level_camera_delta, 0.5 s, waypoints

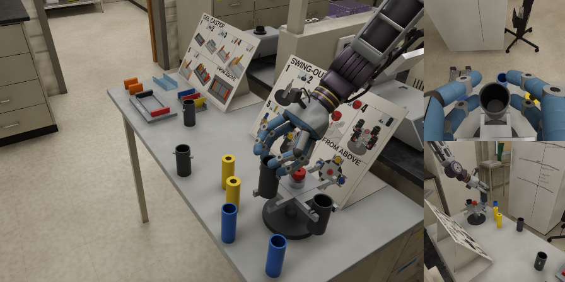R 121 445 557, -67 65 -37, -49 -1 87, 30, tips 18 -23 147, 18 23 146, -18 27 147, -18 -27 147. Base. Camera 680, 0 58 81, 100 0 0

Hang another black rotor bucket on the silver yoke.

R501515502498500498511t500495500i500506500m500483493r500517493 B500500500
